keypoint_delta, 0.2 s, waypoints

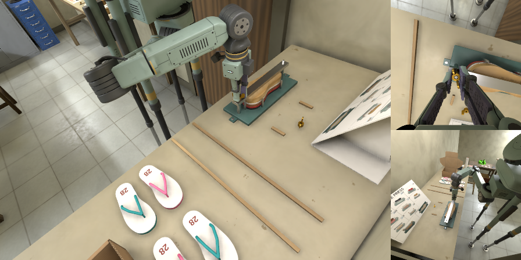R 57 528 586, 1 100 -1, 56 0 83, 15. Base. Camera 632, -13 76 64, 99 17 0

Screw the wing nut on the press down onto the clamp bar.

R501500500494500517505500485 B501500500
